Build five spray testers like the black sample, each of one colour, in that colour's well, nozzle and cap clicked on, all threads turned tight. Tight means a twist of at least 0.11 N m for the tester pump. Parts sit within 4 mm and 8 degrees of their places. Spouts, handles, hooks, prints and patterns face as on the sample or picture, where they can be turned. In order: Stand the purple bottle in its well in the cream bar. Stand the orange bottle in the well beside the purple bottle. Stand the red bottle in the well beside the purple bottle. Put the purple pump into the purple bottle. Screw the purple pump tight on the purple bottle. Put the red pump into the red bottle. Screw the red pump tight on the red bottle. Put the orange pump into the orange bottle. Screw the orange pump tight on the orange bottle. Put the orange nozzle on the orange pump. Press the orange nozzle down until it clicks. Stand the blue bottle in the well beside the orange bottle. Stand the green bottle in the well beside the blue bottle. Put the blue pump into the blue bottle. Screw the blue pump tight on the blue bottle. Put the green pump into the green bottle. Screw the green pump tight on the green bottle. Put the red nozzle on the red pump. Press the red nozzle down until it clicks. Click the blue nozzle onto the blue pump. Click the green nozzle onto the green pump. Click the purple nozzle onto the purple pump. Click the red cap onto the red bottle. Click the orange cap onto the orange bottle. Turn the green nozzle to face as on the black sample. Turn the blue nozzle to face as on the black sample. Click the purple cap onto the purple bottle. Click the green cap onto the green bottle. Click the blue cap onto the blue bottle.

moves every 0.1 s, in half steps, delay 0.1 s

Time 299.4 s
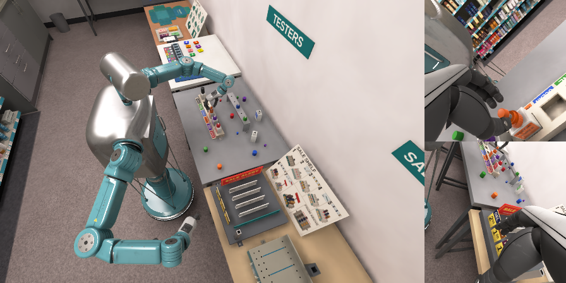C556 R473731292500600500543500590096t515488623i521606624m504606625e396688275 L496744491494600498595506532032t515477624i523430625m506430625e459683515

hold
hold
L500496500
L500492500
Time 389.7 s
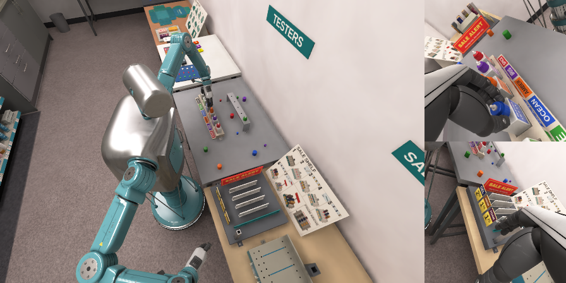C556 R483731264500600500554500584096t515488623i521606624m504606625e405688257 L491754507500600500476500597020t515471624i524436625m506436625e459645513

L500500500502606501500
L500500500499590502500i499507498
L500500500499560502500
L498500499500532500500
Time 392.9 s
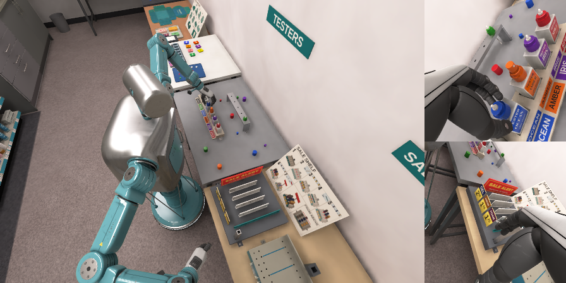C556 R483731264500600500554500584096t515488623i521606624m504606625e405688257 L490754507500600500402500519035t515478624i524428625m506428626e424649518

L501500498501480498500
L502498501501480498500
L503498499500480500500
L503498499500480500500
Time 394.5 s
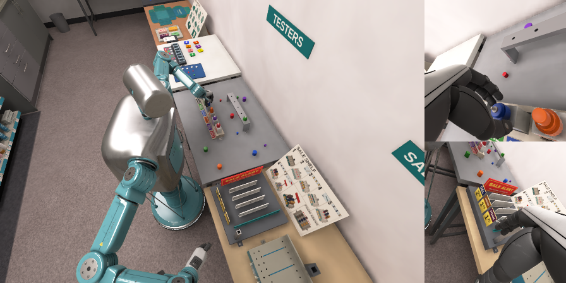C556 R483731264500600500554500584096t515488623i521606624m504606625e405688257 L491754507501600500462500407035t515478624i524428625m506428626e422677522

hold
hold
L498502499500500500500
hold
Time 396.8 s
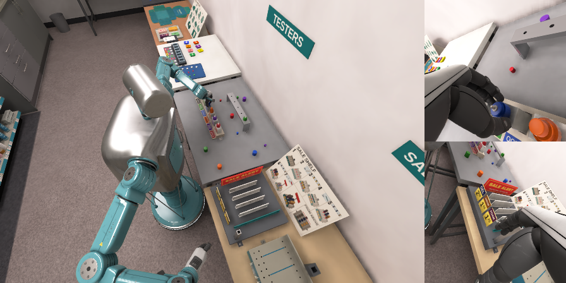C556 R483731264500600500554500584096t515488623i521606624m504606625e405688257 L491754507500600500472500404025t515474625i524433625m506434626e424685521

L500500500500514500500t500501500i500506500m500501500e487494499
L500502500500540500500t500496499i499502500m500503499e458486495
L500502500500572500500t501489497i499504498m500505497e433466491
L497502501499596502500t501482495i499506498m500508497
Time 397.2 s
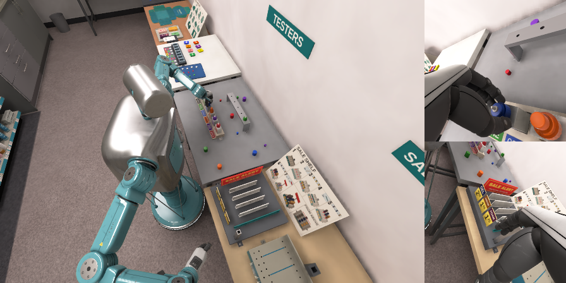C556 R483731264500600500554500584096t515488623i521606624m504606625e405688257 L491754507500600500458500409023t515474625i524437626m506436626e420683521

L498502499499606502500t501481494i499508497m499509496
L499500502498602499500
L499500502499588497500t501483495
L501500503499552497500
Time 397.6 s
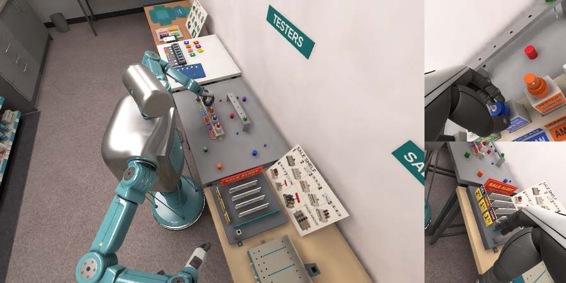C556 R483731264500600500554500584096t515488623i521606624m504606625e405687257 L490754507499600500408499461020t516471624i524437625m506436625e406673517

hold
L501500498500502500500t500486496i499507498m500508497
L500500500t500488497i499506499m500507498
L500500500500502500500
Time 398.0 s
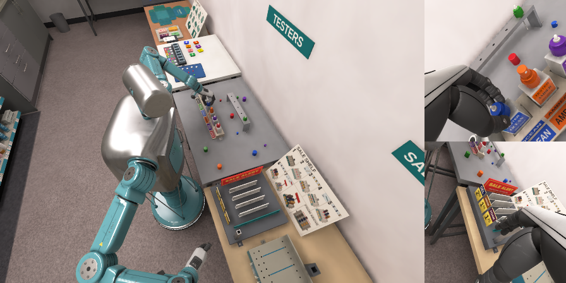C556 R483731264500600500554500584096t515488623i521606624m504606625e405687257 L491754507500600500401500483020t516471624i524437625m506437625e406668517

L500500500500516500500
L500500500500530500500
L500500500499536502500
L500500500499534502500e539454506
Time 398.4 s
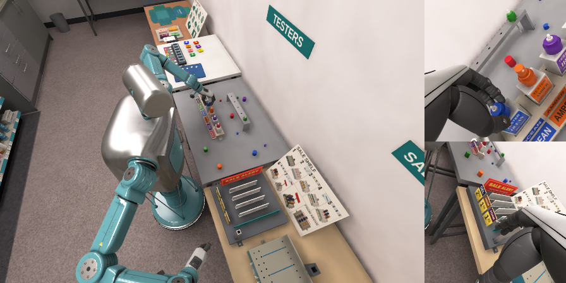C556 R483731264500600500554500584096t515488623i521606624m504606625e405687257 L491754507500600500400500491020t516472624i524437626m506436626e408664518

L500500500500532500500
L499498502501526498500
L499500502500522500500
L501502503500518500500
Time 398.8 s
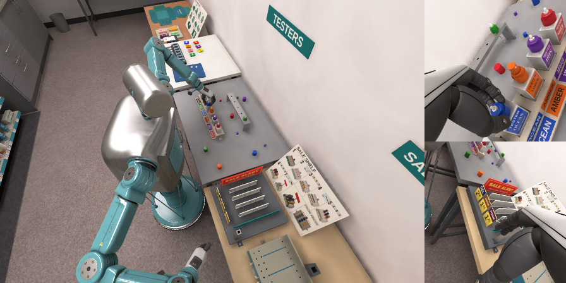C556 R483731264500600500554500584096t515488623i521606624m504606625e405688257 L491754507500600500401500517020t516472624i524437626m506436626e418654518

L500504500500518500500
L498502499500518500500
L497502498501518503500
L498500499501528503500
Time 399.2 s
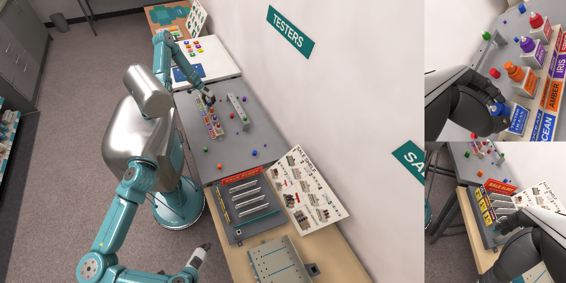C556 R483731264500600500554500584096t515488623i521606624m504606625e405688257 L491754507501600500405501530020t516472624i524437626m506436626e433644517

L500500500500542500500
L500502500500550500500
L497502501500552500500
L497500501499552502500
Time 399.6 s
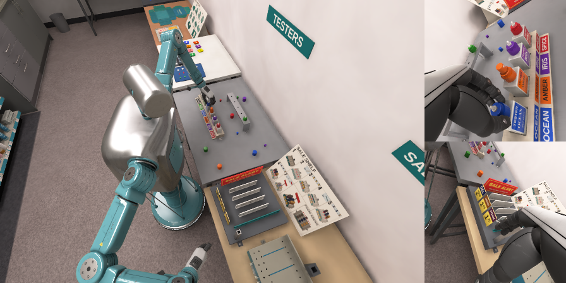C556 R483731264500600500554500584096t515488623i521606624m504606625e405688257 L491754507501600500417500555020t516472624i524437626m506437626e446641515

L498500499499552502500
L500502500500552500500
L499500502500552500500t499488497i499506498
L499500502502550501500
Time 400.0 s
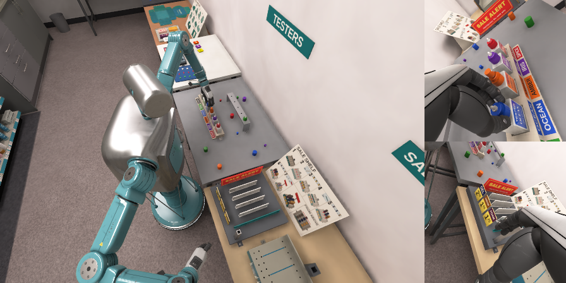C556 R483731264500600500554500584096t515488623i521606624m504606625e405688257 L491754507500600500440500580020t516472624i524437626m506437626e455642513

L502500501502550501500
L502500501500552500500
L500500500500552500500t497487497m501506498
L500500500500552500500t497486496e536510487
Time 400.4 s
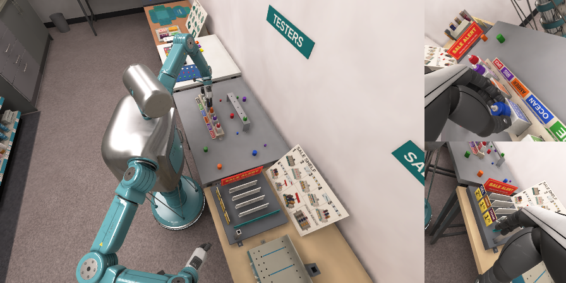C556 R483731264500600500554500584096t515488623i521606624m504606625e405688257 L491754507500600500479500598020t517472624i524437626m506438626e462645512

L500500500500550500500t497485495i498508497m500506497
L500500500500540500500t497483495m500507497
L500500500500528500500i498509497
L500500500500520500500t495483495
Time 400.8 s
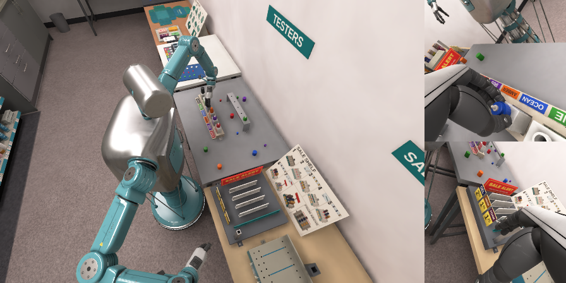C556 R483731264500600500554500584096t515488623i521606624m504606625e405688257 L491754507500600500513500599019t518471624i524437625m506438625e468646509

L500500500500496500500
Lt492484495
hold
hold
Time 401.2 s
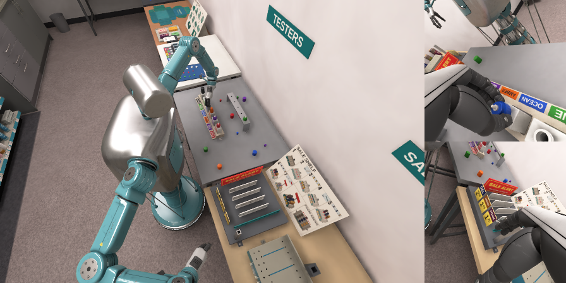C556 R483731264500600500554500584096t515488623i521606624m504606625e405688257 L491754507500600500515500599019t519471624i523437625m506438625e468647509

hold
L500498500t494488496i500507498m500504498
Lt498497499i500502499m500501499
L500496500t500501500i500499500m500499500
L498492499t500501500i499499500
L498478499t499502500i499498500m500498500
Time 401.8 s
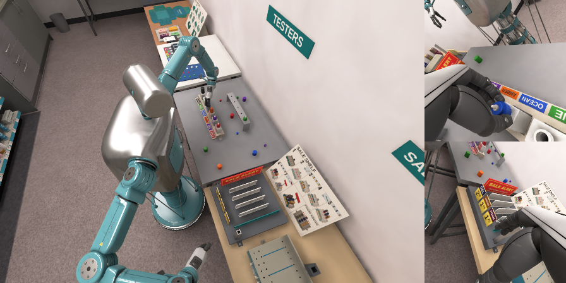C556 R483731264500600500554500584096t515488623i521606624m504606625e405688257 L491754507500600500515500599021t519472624i524435625m506438625e468646509

L501462498500498500500t498502500i500498500m500497500
L511442493500488500500t498506500i500494500m500491500
L524432484500476500500t497511500i500489500m500486500
L552448469500462500500t497512500i500487500m500485500
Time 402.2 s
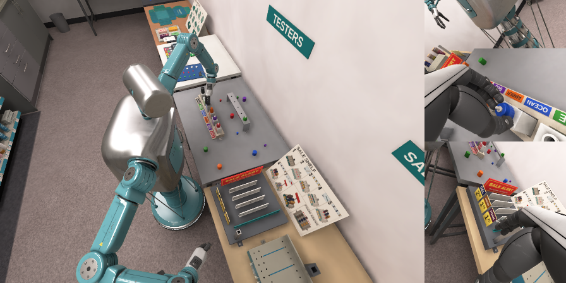C556 R483731264500600500554500584096t515488623i521606624m504606625e405688257 L492746507500600500512500599027t518475625i523432626m506434625e466640507

L578472455500450500500e514478478
L592490447500442500500e523488479
L593498445500438500500e521492482
L593502445498436499500
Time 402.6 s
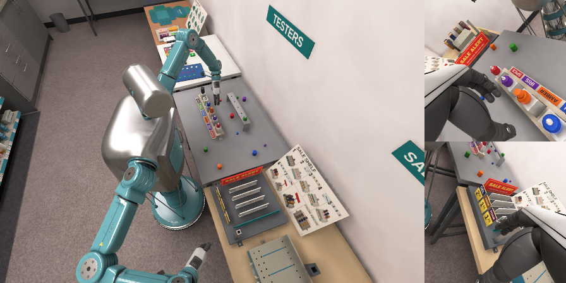C556 R483731264500600500554500584096t515488623i521606624m504606625e405688257 L506739498500600501478499597052t516486625i523420626m506419625e468634502

L593502445498436499500e510502495
L593500445500436500500e513504494
L594500444501434498500e522504488
L596502445499434497500
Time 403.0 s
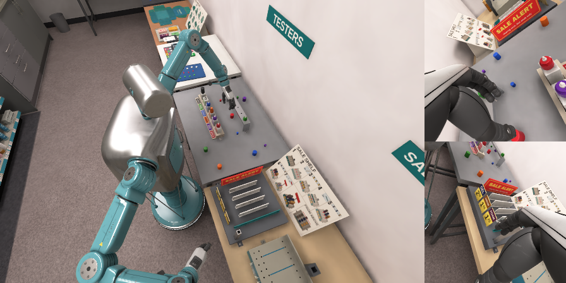C556 R483731264500600500554500584096t515488623i521606624m504606625e405688257 L526739486499600500436499577053t516487625i523420625m506419625e472634500

L593504445499436497500
L585508452501442498500
L570514459501450498500
L550520470501462498500
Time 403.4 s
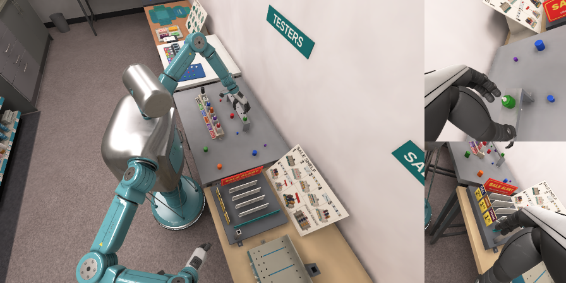C556 R483731264500600500554500584096t515488623i521606624m504606625e405687257 L545739475499600500409499540053t516487625i523419625m506419625e480636496

L531522484499472497500
L515514495498486499500
hold
hold
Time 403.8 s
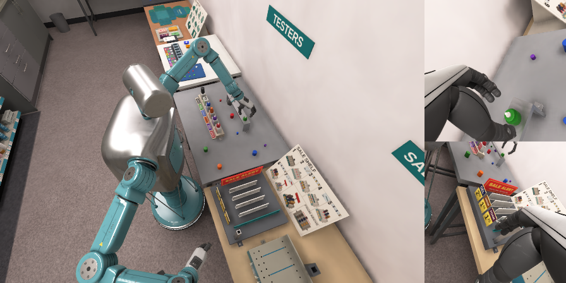C556 R483731264500600500554500584096t515488623i521606624m504606625e405688257 L553743471500600500402500520053t516487625i523419625m506419625e483644497

hold
hold
hold
L501500498
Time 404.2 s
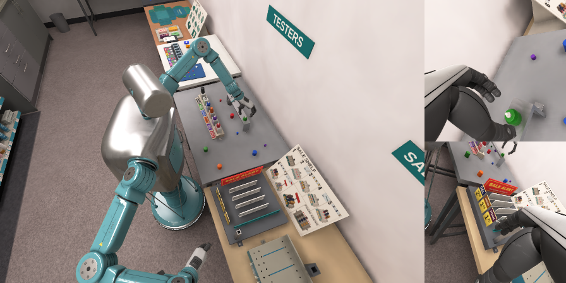C556 R483731264500600500554500584096t515488623i521606624m504606625e405687257 L553743471500600500402500520053t516487625i523419625m506419625e483644497

hold
hold
hold
L501512503501498498500t499494500i501505500m500505500
L502526504
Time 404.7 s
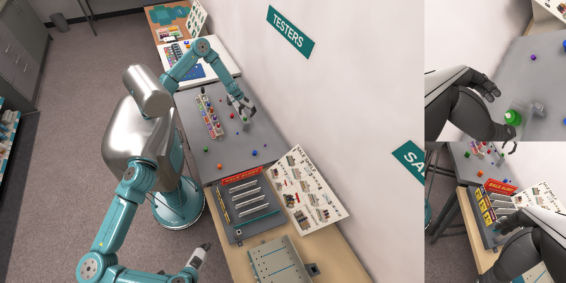C556 R483731264500600500554500584096t515488623i521606624m504606625e405688257 L553743471500600500402500521053t516487625i523419625m506419625e483644497

L502534504500498500500t500494500i500505500m500505500
L502534501t500495500i500505500m500505500
L500532500t500496500i500506500m500505500
L499526502t500496500i500506500m500505500
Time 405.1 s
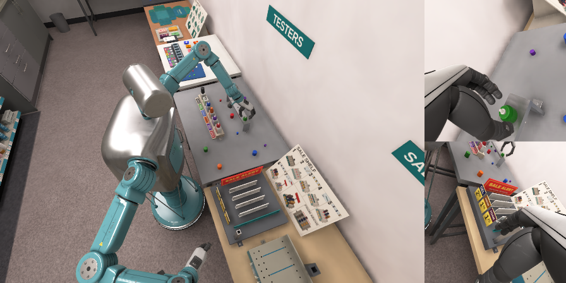C556 R483731264500600500554500584096t515488623i521606624m504606625e405688257 L553750471500600500402500519041t515481625i524425626m506425625e484651500

L499518502t500496500i500506500m500505500
L500510500t500495500i500506500m500505500
L501504498t500495500i500506500m500505500
Lt500495500i500506500m500505500
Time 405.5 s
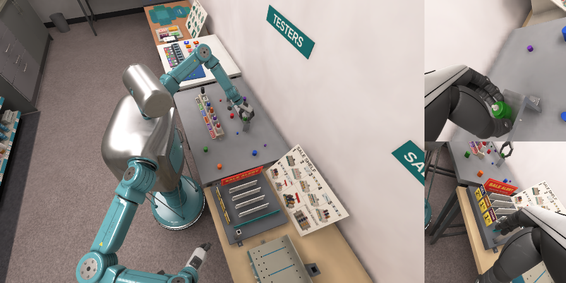C556 R483731264500600500554500584096t515488623i521606624m504606625e405688257 L553754471500600500402500519029t515476625i524433626m506431625e484655501

Lt500495500i500506500m500505500
Lt500500499i500501500m500505500
Lm500505500
Lt501494499i499505499m500501500
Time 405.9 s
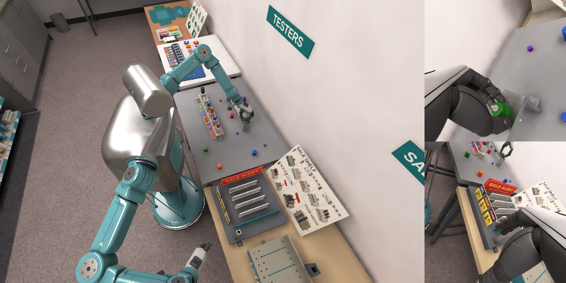C556 R483731264500600500554500584096t515488623i521606624m504606625e405687257 L553754471500600500402500519022t515474625i524437626m506437625e484655501

Lt501487497i499508498m500502498
Lt501483497i499509498m500503498
L500498500m500505498
L500480500i498509497m500505498
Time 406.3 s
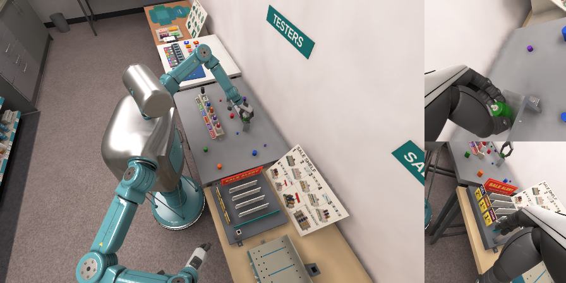C556 R483731264500600500554500584096t515488623i521606624m504606625e405687257 L553754471500600500402500519020t514472624i525437626m506437625e484655501

L500458500500498500500
L500434500500492500500t503486496i498510497
L500416500500484500500m500506498
L496404502500474500500t503485496e468432491
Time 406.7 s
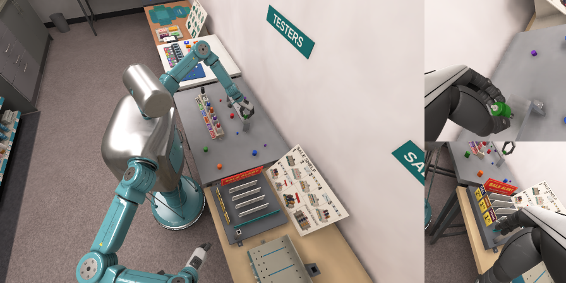C556 R483731264500600500554500584096t515488623i521606624m504606625e405688257 L553746471500600500401500517020t514472625i524438626m506437625e483648500

L489402510500466500500t503484496i498510497e455446505
L470420533502462501500t503482495i498511496m499507497
L449444555502458501500
L435472570500456500500
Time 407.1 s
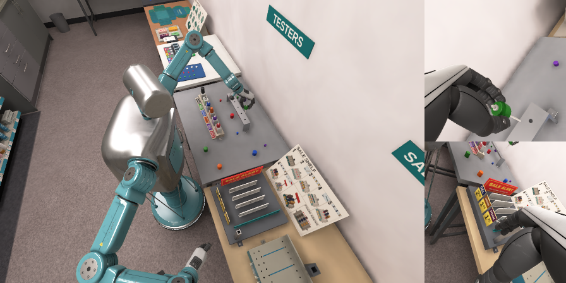C556 R483731264500600500554500584096t515488623i521606624m504606625e405688257 L550726474501600500400501494019t514472625i525438626m506437625e473636501

L428490577501458498500t504482494
L425500578503458499500
L423502574502456501500e429510531
L420502570502456501500e432498519
